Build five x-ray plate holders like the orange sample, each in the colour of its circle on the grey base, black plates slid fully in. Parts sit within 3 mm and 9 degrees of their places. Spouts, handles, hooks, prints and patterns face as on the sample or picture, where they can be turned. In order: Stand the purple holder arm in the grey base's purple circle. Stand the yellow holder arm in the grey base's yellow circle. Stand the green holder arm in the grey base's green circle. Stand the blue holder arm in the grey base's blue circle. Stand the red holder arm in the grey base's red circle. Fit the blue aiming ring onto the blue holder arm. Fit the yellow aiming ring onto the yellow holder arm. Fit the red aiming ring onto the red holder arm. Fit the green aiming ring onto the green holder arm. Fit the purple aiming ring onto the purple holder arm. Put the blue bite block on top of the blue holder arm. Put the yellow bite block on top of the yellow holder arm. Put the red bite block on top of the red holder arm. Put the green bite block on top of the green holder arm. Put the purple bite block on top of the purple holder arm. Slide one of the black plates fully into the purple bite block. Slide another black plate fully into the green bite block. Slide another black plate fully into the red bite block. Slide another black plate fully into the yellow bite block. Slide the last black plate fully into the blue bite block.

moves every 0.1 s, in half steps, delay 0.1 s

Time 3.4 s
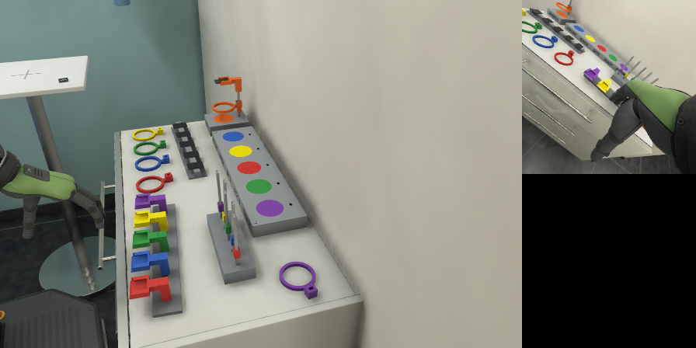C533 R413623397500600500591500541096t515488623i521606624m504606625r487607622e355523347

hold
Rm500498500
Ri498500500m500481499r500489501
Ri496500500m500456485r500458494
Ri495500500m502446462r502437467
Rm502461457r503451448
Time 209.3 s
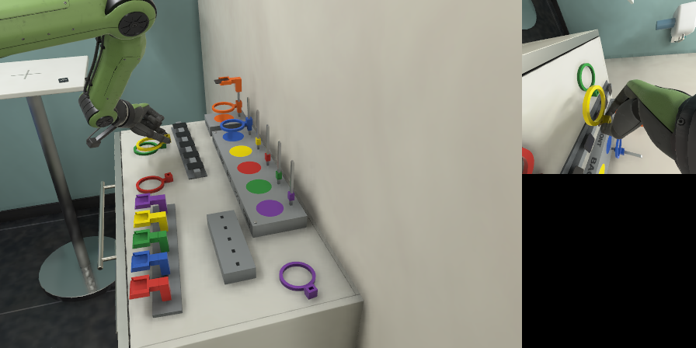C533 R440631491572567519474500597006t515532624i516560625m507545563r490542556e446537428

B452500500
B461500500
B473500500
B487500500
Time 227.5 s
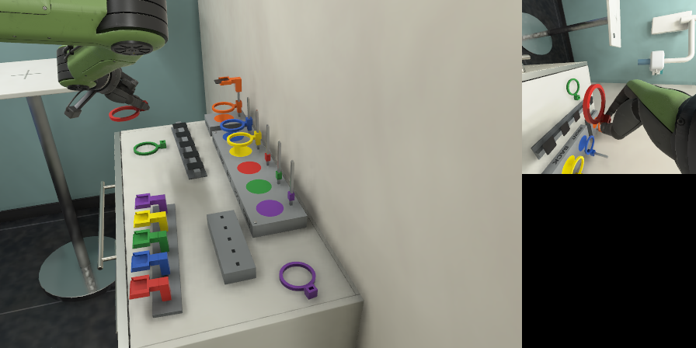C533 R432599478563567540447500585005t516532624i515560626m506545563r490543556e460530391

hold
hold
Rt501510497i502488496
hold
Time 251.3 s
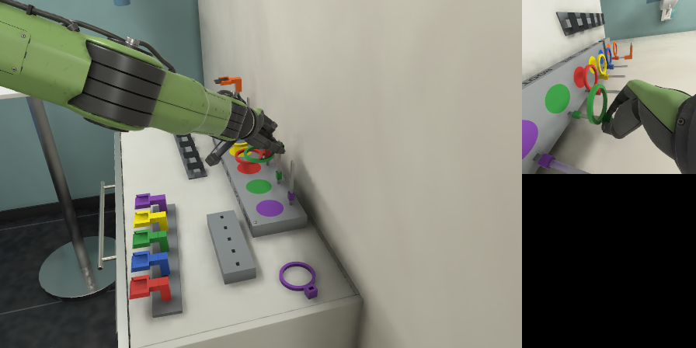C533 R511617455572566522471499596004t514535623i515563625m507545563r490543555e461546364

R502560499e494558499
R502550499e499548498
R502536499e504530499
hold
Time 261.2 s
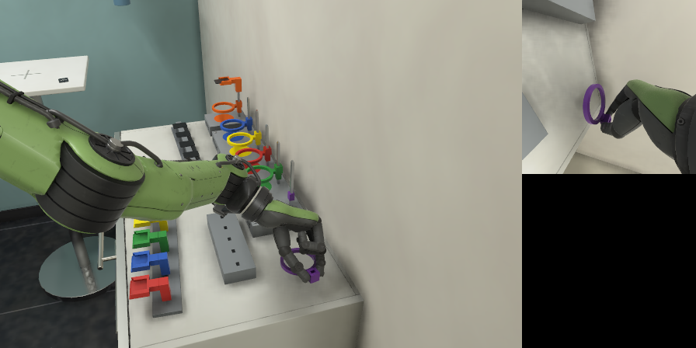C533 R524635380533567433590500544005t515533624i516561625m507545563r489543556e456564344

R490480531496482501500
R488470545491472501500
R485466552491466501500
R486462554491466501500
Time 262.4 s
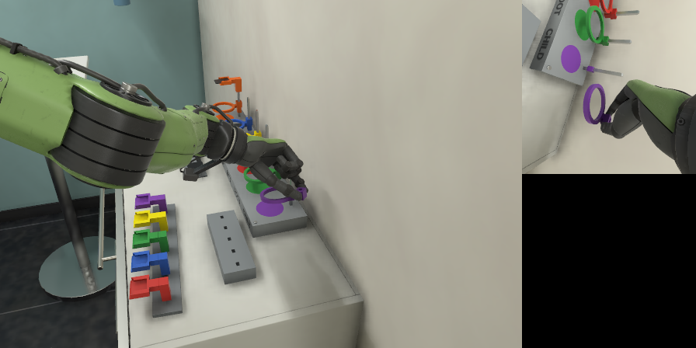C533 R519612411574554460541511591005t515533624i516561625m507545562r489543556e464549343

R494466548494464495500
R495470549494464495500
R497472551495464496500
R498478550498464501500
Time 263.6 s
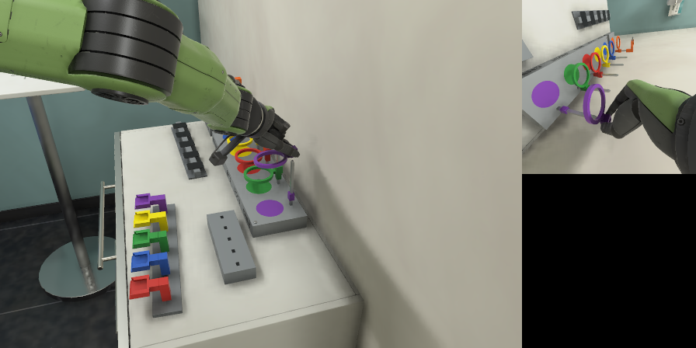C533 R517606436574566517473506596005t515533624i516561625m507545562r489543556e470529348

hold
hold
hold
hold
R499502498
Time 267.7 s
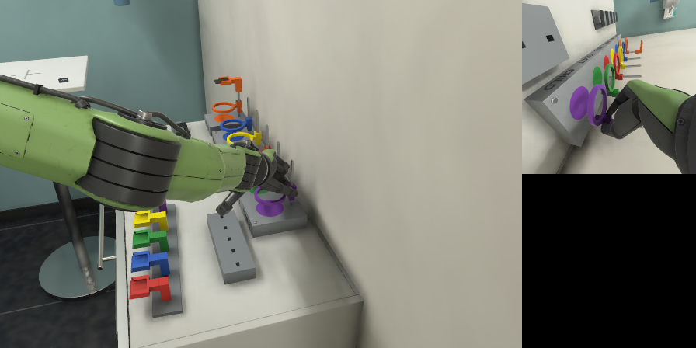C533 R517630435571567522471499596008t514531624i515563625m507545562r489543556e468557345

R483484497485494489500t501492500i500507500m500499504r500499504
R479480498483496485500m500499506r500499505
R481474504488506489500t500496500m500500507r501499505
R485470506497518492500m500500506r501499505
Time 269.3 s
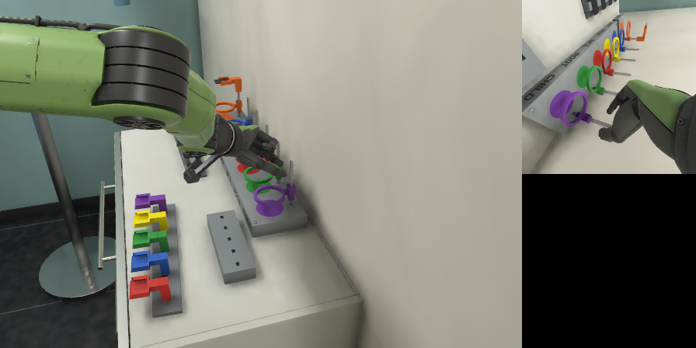C533 R511615435582557501492510599019t515523624i515570625m507544574r490540566e472538353

R499448498e501440512
R497446500e501442509
R497452500e500456500
R500466497e499482484
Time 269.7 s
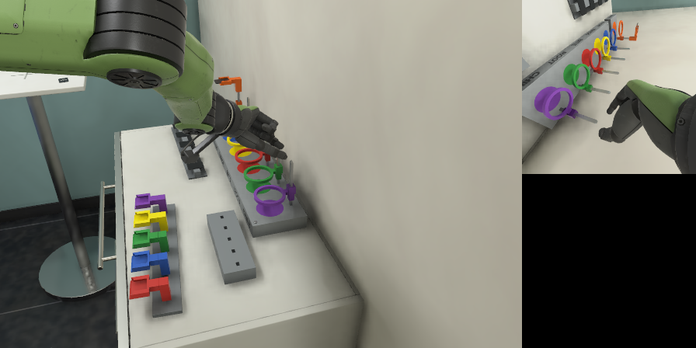C533 R511604435582557500493510599019t515523624i515570625m507544574r490540566e472527354

R500484497e499498484
hold
hold
hold
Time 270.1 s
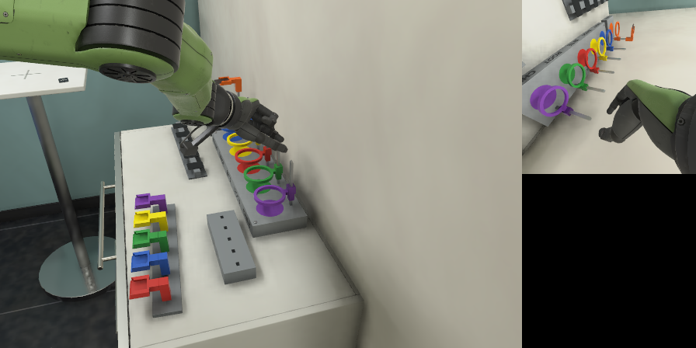C533 R511601435582557501492510599019t515523624i515570625m507544574r490540566e471525352

hold
B500500499
B500500490
B500500473
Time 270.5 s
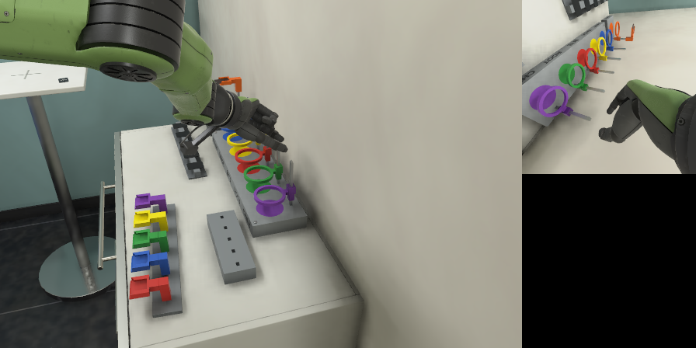C533 R511601435582557501492510599019t515523624i515570625m507544574r490540566e471525352

R502500499 B500500456
R502500496 B500500450
B500500457
B500500473
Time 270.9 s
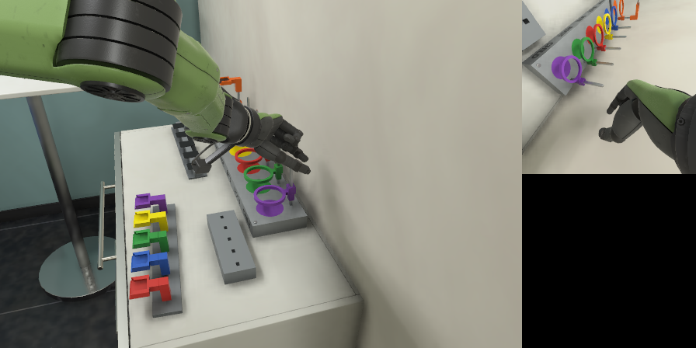C533 R522601412581557490505510599019t515523624i515570625m507544574r490540566e472524339

hold
R496498505
hold
R500500500
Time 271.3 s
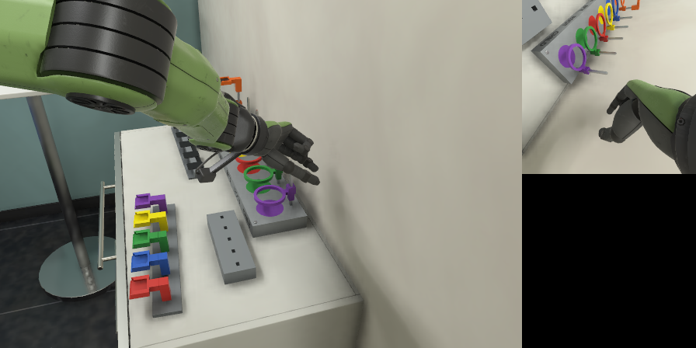C533 R524601407581557488508510599019t515523624i515570625m507544574r490540566e472524332

hold
hold
hold
hold
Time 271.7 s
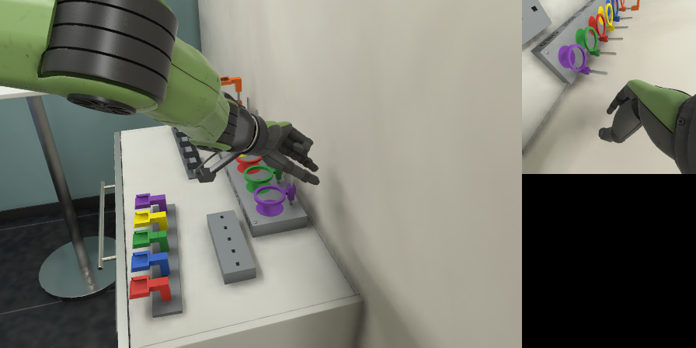C533 R524601407581557488508510599019t515523624i515570625m507544574r490540566e472524332

R489504498493494497500
R477510494484488494500e502490506
R463516492478484493500
R453522492474480494500
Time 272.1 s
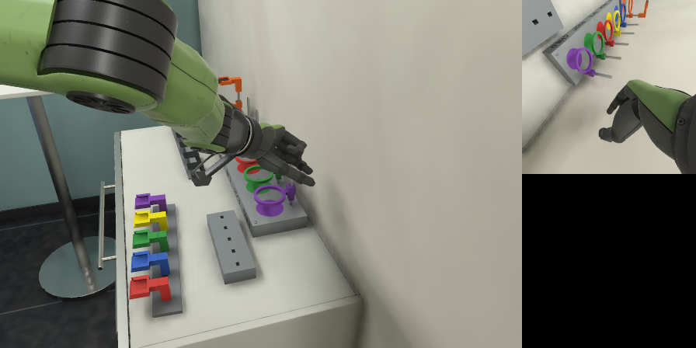C533 R521603407583554488502518598019t515523624i515570625m507544574r490540566e472524332

R440526488471478493500
R430530483472478498500
R416534478479482505500
R408536476486488512500
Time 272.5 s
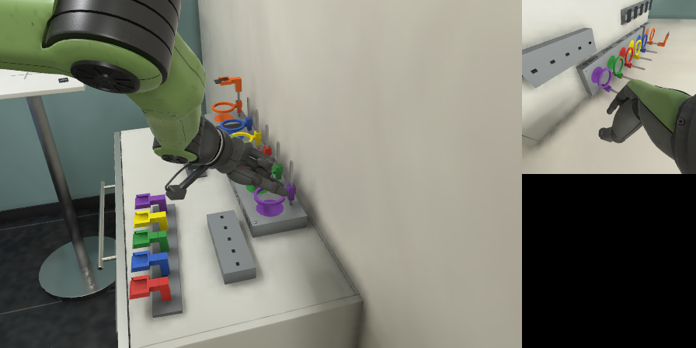C533 R507608404587549492487537592019t515523624i515570625m507544574r490540566e473520335

R404536474493494517500
R404534474497496524500
R405536476501500529500
R408534476504502534500
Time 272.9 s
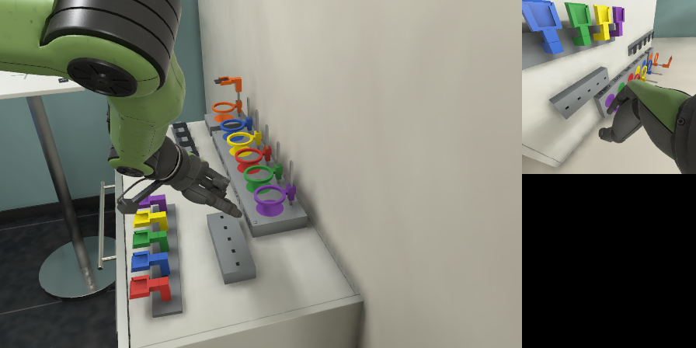C533 R486616398579561494477538589019t515523624i515570625m507544574r490540566e473521335

R415532479507506534500
R421530482508508536500
R429528481508510536500
R440526483508512536500
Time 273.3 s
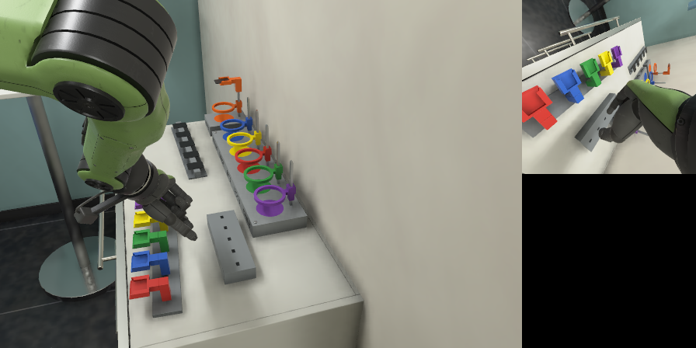C533 R467624394560580494473527592019t515523624i515570625m507544574r490540566e472524331

R455526488510514535500
R468528488510516532500
R484524491510516525500
R498518497510514518500
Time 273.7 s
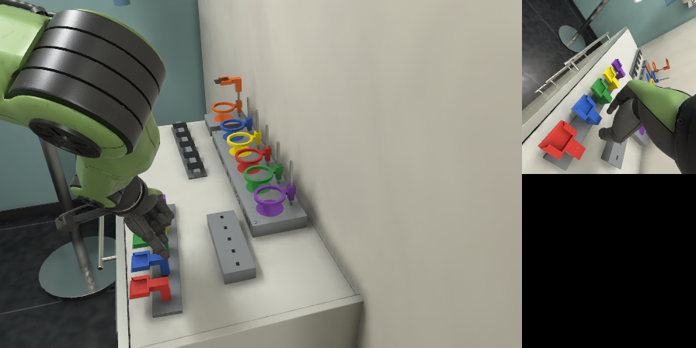C533 R457630391538592495478514597019t515523624i515570625m507544574r490540566e470529324

R501510502
R501504502502502503500
hold
hold
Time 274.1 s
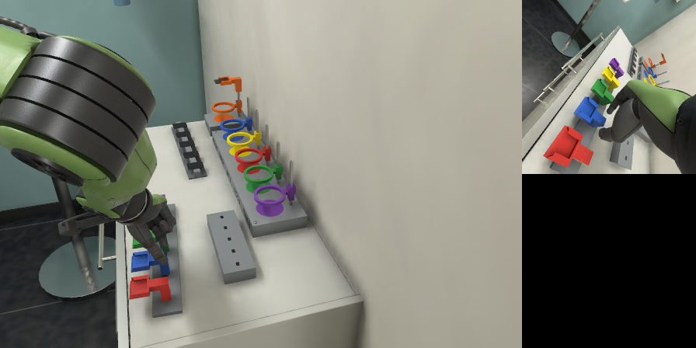C533 R458632391532595497482510598019t515523624i515570625m507544574r490540566e468533320

hold
R499504498501498502500
R499512498505498504500
R502518499508498504500
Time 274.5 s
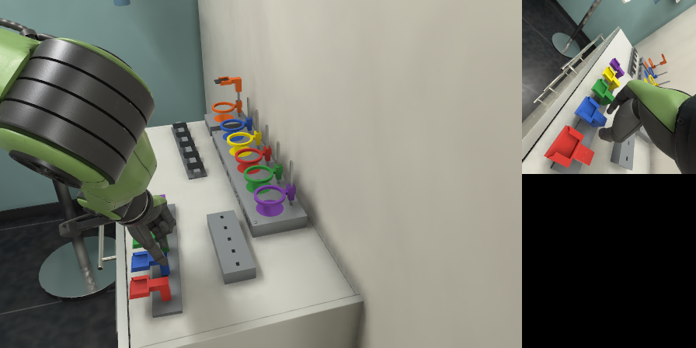C533 R457633391531595498481509598019t515523624i515570625m507544574r490540566e468533320

R502524499511498505500t500505500i500496500
R499522498509498503500i500495500
R499516498508498501500t500505500i500495500
Rt500505500i500495500
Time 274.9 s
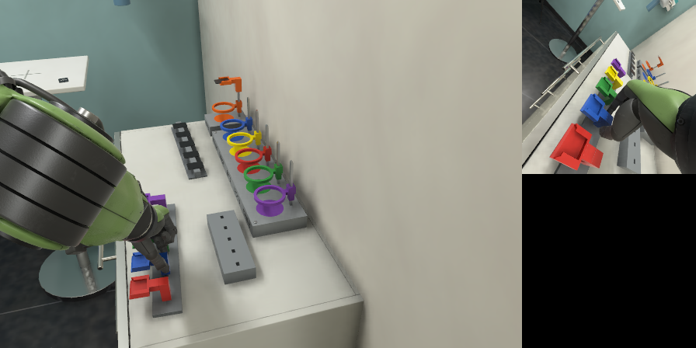C533 R457637390529596505480501598013t515527624i516567625m507544574r490540566e463541312

Rt500504500i500495500
R500500500t500504500i500495500
Rt499500500i500495500
Rt500499500i501495500
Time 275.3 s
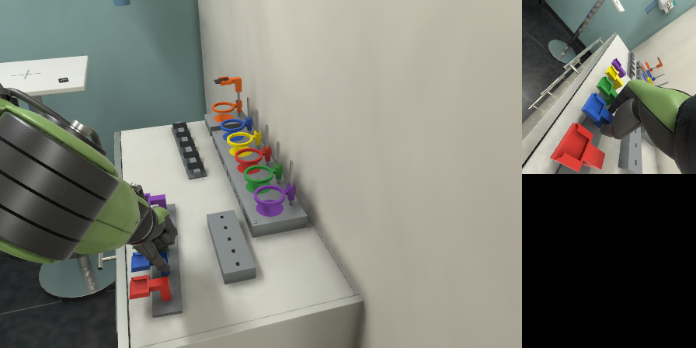C533 R458638390529596506480500598007t515530625i516561626m507544574r490540566e462543310

Rt500504499i500496499
R500500500t501510497i501493497m500500498r500500498
Rt501514496i501490496m500500497r500500497
Ri502490496m500500497r500500497
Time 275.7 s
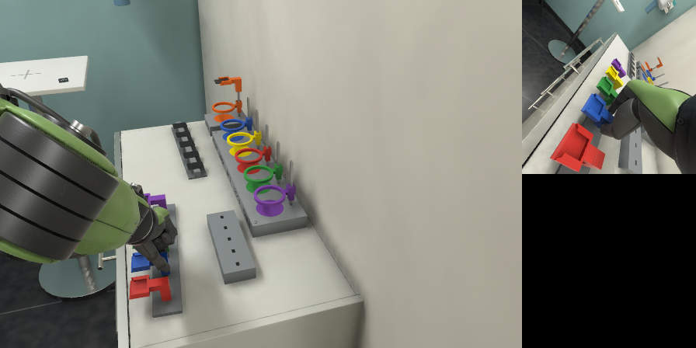C533 R458638391529596506480500598005t515531624i516560625m507544572r490540564e462543310

Ri502489496m500500497r500500497
Rm500500497r500500497
R498490501m500500497r500500497e501488502
R500474500e501472502
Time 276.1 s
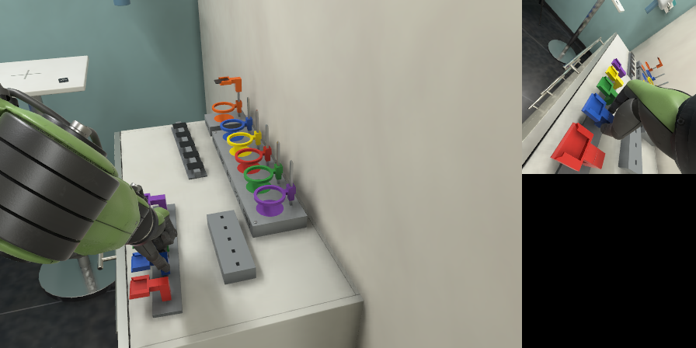C533 R458638390529596506480500598005t515532624i516560625m507544569r490540561e462543310

R499460498m500500497r500501497e501458502
R499458498e499458498
R499468498m500500497r500501498e499468498
R500486500
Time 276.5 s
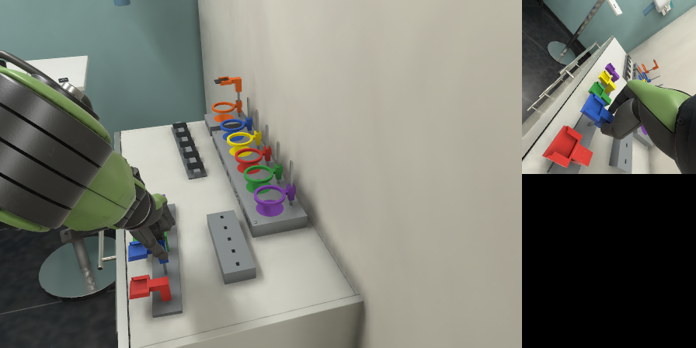C533 R457630390529596506479500598005t515531624i516559625m507544566r490541557e462536311

Rt502512497m500501498r500501499
hold
hold
hold
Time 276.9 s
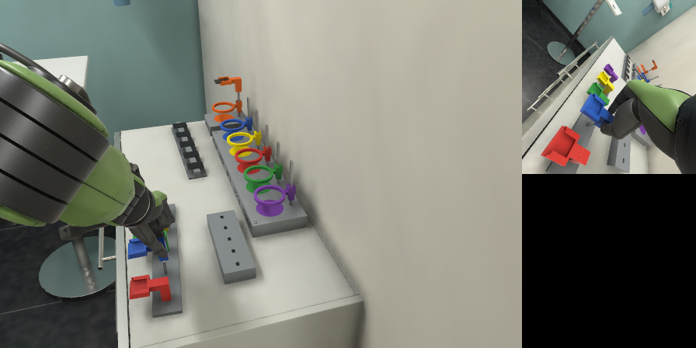C533 R458629390529596506480500598006t516532624i516560625m507545563r490542556e461534310

R497484502493500497500
R496470505488502494500
R497466507485504493500
R496470505488504494500
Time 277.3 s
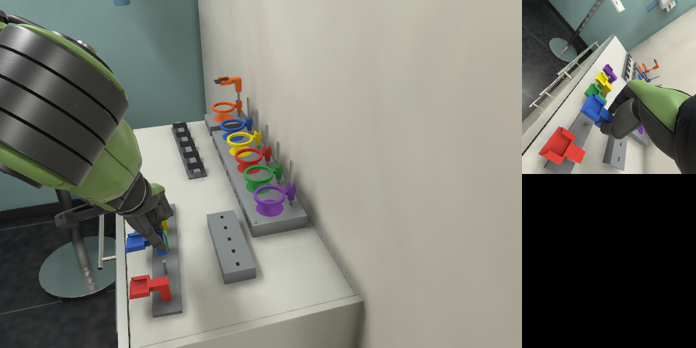C533 R457625391531595501481506598006t516532624i516560625m507545563r490542556e465529314

R496480505492502496500
hold
hold
hold
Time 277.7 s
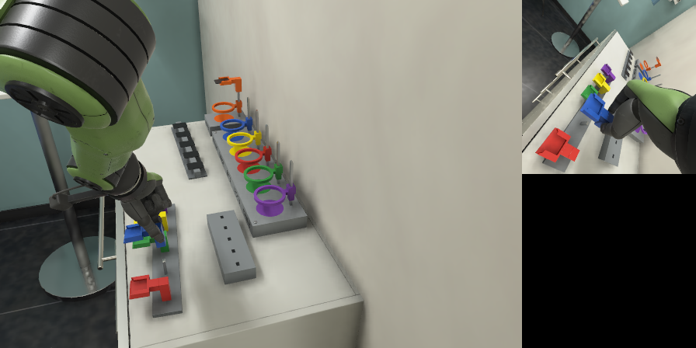C533 R457622391534594495482511598006t516532624i516560625m507545563r490542556e469522322

B500500501
B500500509
B500500523
B500500540
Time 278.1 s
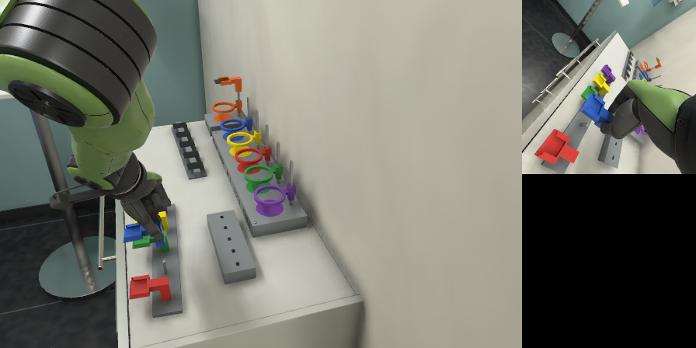C533 R456622393534594496480511597006t516532624i516560625m507545563r490542556e469522323

B500500554
B500500563
B500500568
B500500568
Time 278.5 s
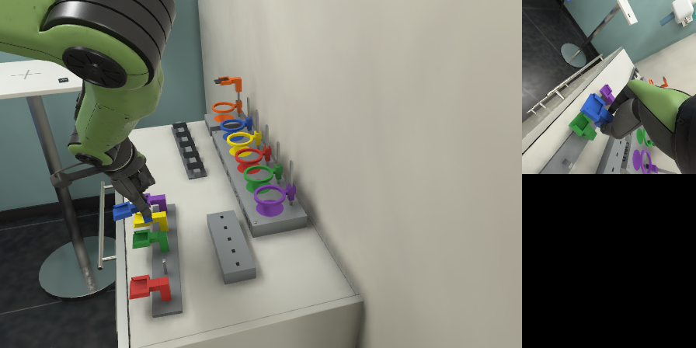C533 R443622414534594503462511592006t516532624i516560625m507545563r490542556e470522349

R497498500 B500500564
B500500556
B500500544
B500500529
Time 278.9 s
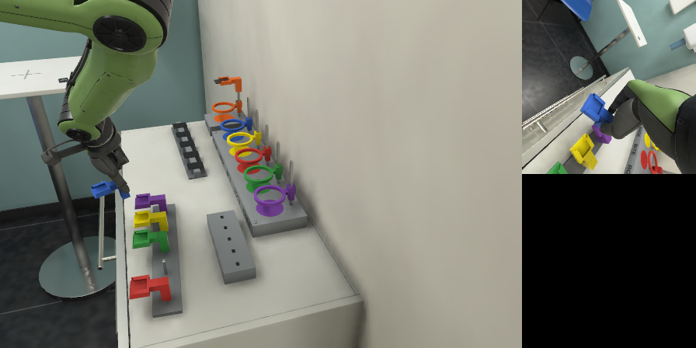C533 R429621429533594508448511585006t516532624i516560625m507545563r490542556e467522367

R502502499 B500500512
B504500502
B511500498
B520500499
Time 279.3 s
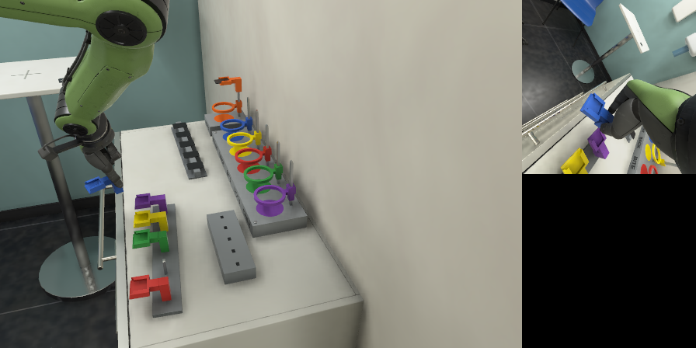C533 R426621432533594509445511583006t516532624i516560625m507545563r490542556e465522374

R497502507 B528500499
R497502507 B536500500
B543500500
B550500500
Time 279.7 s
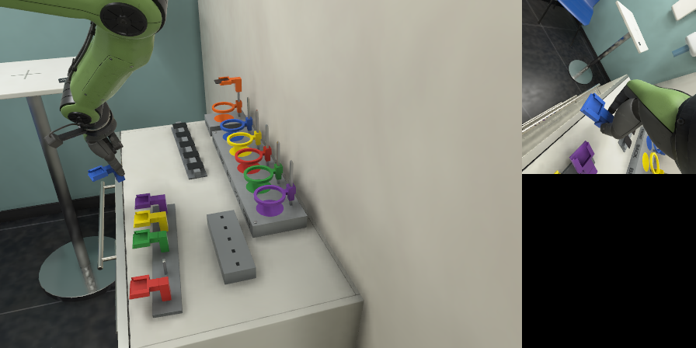C533 R423622445533594509445511583006t516532624i516560625m507545563r490542556e462522384

B555500500
B560500500
B564500499
B567500499
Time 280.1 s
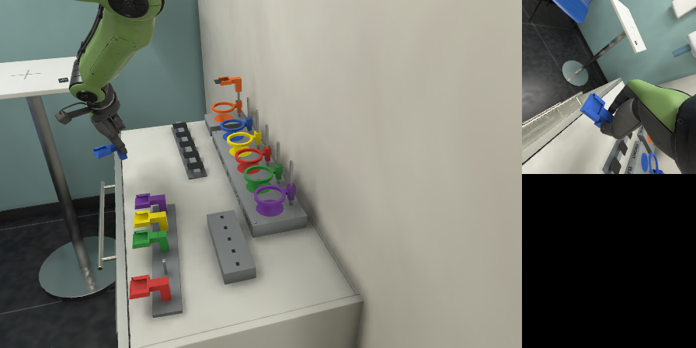C533 R418622470533594509445511583006t516532624i516560625m507545563r490542556e457522407

B569500500
B570500500
B571500500
B569500500
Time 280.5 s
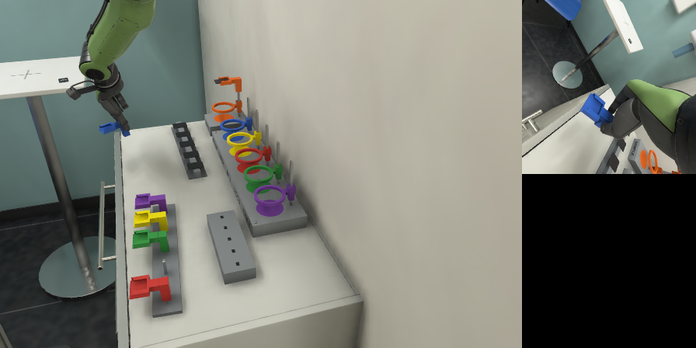C533 R412622499533594509445511583006t516532624i516560625m507545563r490542556e451522437

B567500500
B564500499
B560500499
B555500500
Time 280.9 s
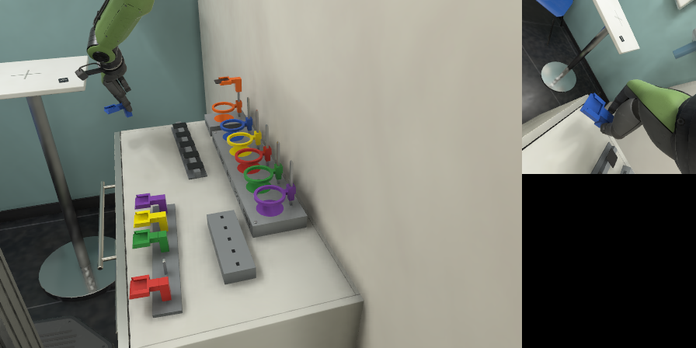C533 R406622528533594509445511583006t516532624i516560625m507545563r490542556e445522466

B548500500
B542500500
B535500500
B527500500
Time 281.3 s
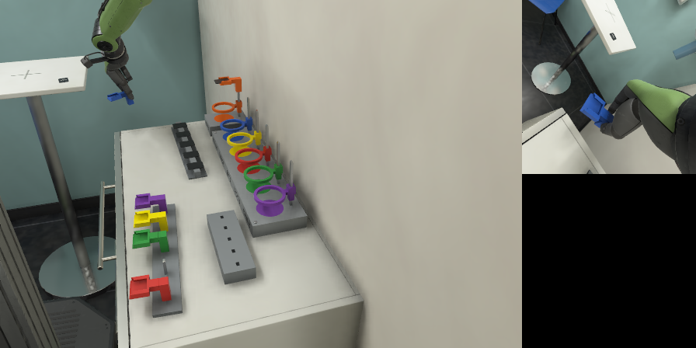C533 R402622548533594509445511583006t516532624i516560625m507545563r490542556e441522487

B519500500
B510500500
B503500497
B500500486
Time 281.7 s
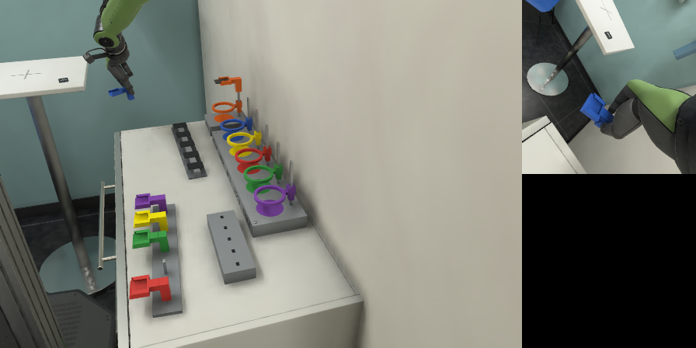C533 R401622555533594509446511583006t516532624i516560625m507545563r490542556e439522495

B500500470
B500500455
B500500443
R502502499 B500500435
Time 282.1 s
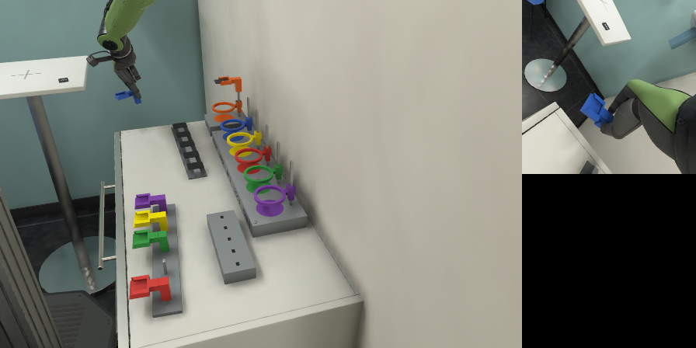C533 R410622545534594506454511588006t516532624i516560625m507545563r490542556e442522486

B500500430
B500500431
B500500436
B500500444
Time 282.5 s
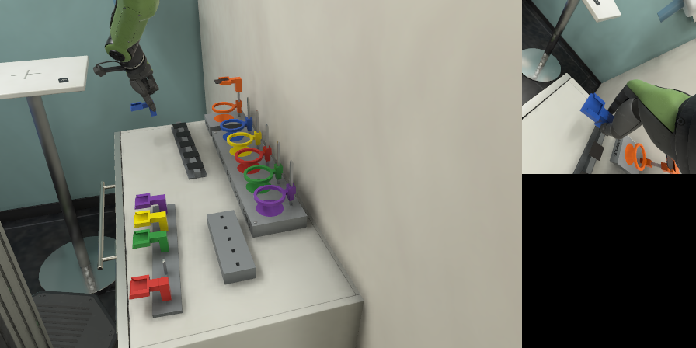C533 R426622524534594499473511596006t516532624i516560625m507545563r490542556e444522460

B500500455
R498498501 B500500470
B500500486
R498498504
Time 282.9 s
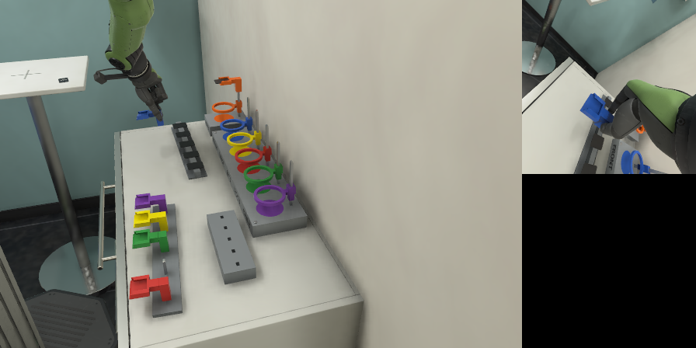C533 R433622511534594495485511598006t516532624i516560625m507545563r490542556e443522442

hold
hold
hold
hold
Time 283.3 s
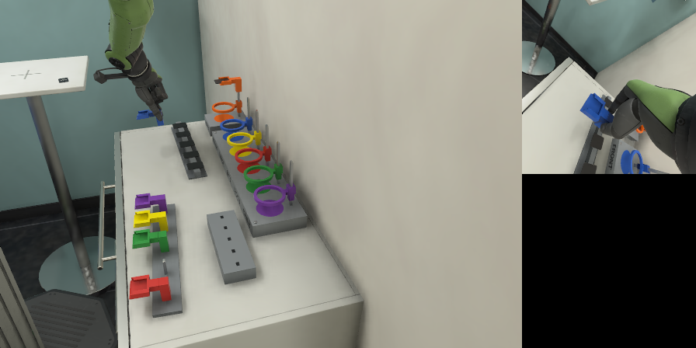C533 R433622511534594495485511598006t516532624i516560625m507545563r490542556e443522442

R511502505498492501500
R524504513498486504500
R537504518496482508500
R543504519495480511500
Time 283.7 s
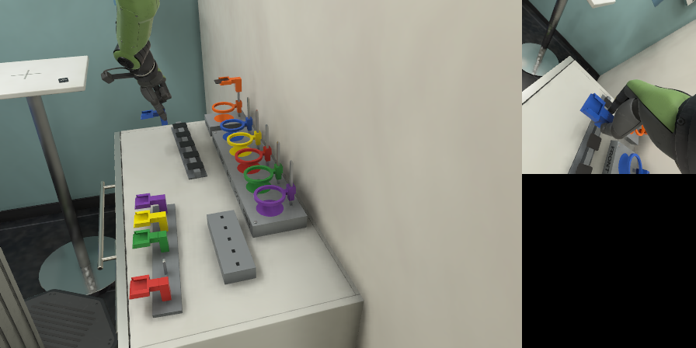C533 R436622513532595496478511597006t516532624i516560625m507545563r490542556e445519445

R544502518496482515500
R546496514497486517500
R547490511497490517500
R547486508500492517500
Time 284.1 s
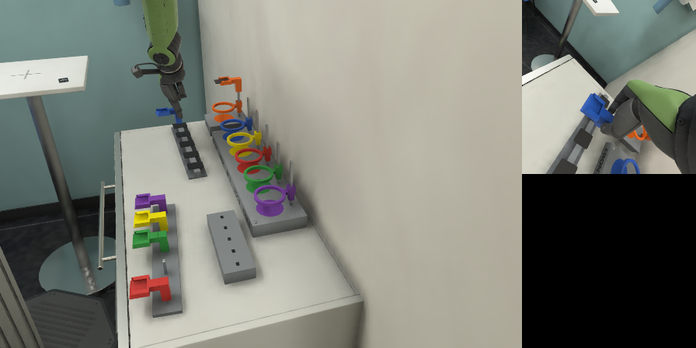C533 R446622516522598497464511593006t516532624i516560625m507545563r490542556e448511457

R549480507500494517500
R553474507500498517500
R561466504501500516500
R570460500505500514500
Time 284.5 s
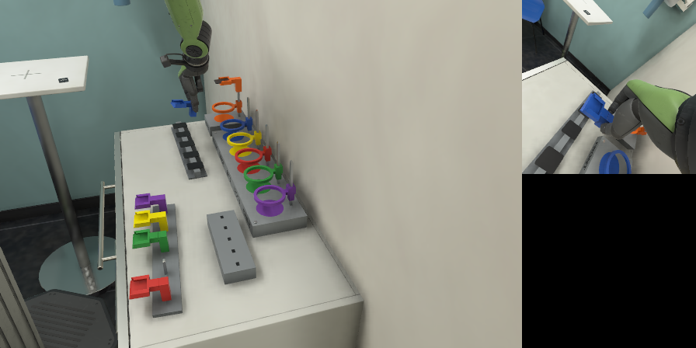C533 R457617518509600497460506592006t516532624i516560625m507545563r490542556e448508461

R580452500507502507500
R588450500510504500500
R590450503513504491500
R587456505515506483500
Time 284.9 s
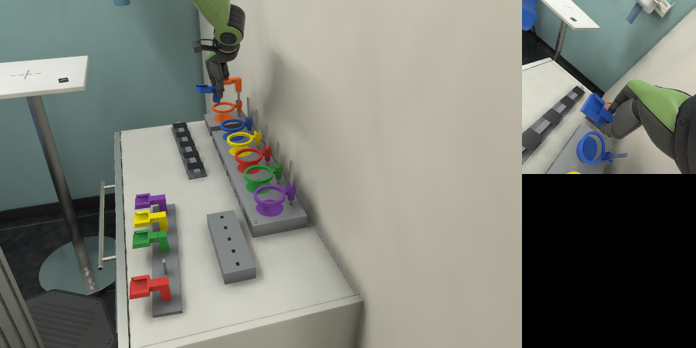C533 R475607518505600503462499592006t516532624i516560625m507545563r490542556e448508461

R578466507513510476500
R565480506512510475500
R537500504508508480500
R513516501502508486500
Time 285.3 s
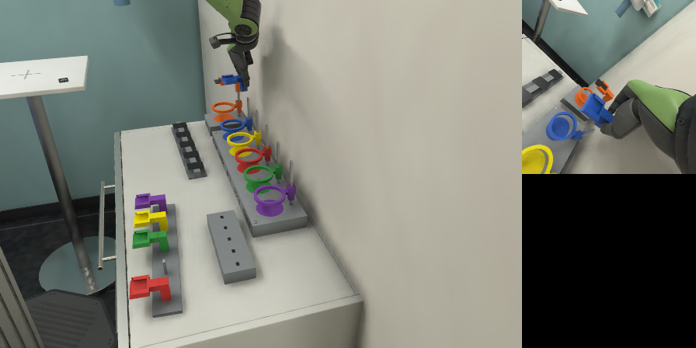C533 R492601520523597512468496595006t516532624i516560625m507545563r490542556e448510457

R500514500
R497504500500502497500
hold
hold
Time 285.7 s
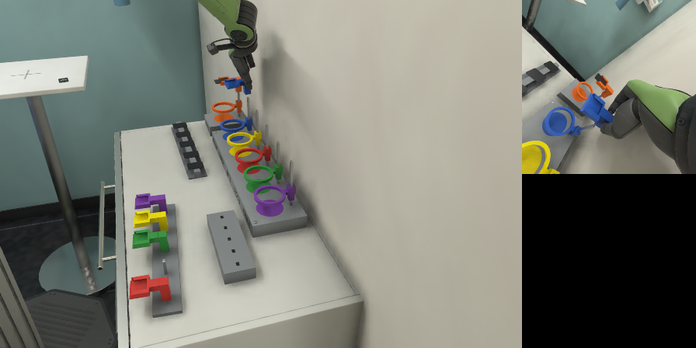C533 R492603520526596512470497595006t516532624i516560625m507545563r490542556e447510456

hold
hold
R501502502
R500508500e501510502
R500510500e500512500
